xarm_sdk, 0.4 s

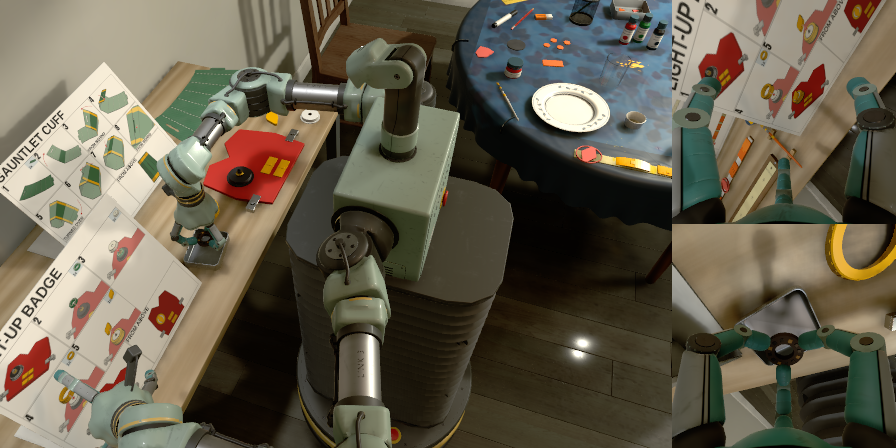R 436 100 849, 0 0 -100, -77 -64 0, 36, tips 0 -25 132, 23 13 132, -23 13 132. L 370 535 986, 71 -23 -66, -49 -84 -24, 142, tips 0 82 147, 71 -41 147, -71 -41 147. Base. Camera -113 730 1876, 21 -59 -78, -95 -32 -1
right.set_servo_cartesian([435.5, 99.5, 849.4, 179.8, 0.1, -50.5])
right.set_gripper_position(214)
right.move_thumb(0.0, -25.1, 132.0)
right.move_index(22.7, 12.7, 131.9)
right.move_middle(-23.4, 12.8, 131.8)
left.set_servo_cartesian([369.7, 535.4, 985.5, -160.1, -45.2, -44.5])
left.set_gripper_position(850)
left.move_thumb(0.0, 82.0, 146.6)
left.move_index(71.1, -41.0, 146.5)
left.move_middle(-71.1, -41.1, 146.5)
base.move(0.0, 0.0, 0.0)

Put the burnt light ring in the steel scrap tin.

right.set_servo_cartesian([436.1, 99.4, 841.4, 179.7, 0.0, -50.7])
right.set_gripper_position(126)
right.move_thumb(0.0, -19.1, 128.8)
right.move_index(13.8, 7.7, 127.0)
right.move_middle(-16.1, 7.2, 127.8)
left.set_servo_cartesian([369.7, 535.4, 985.6, -160.0, -45.3, -44.5])
base.move(0.0, -0.1, 0.0)
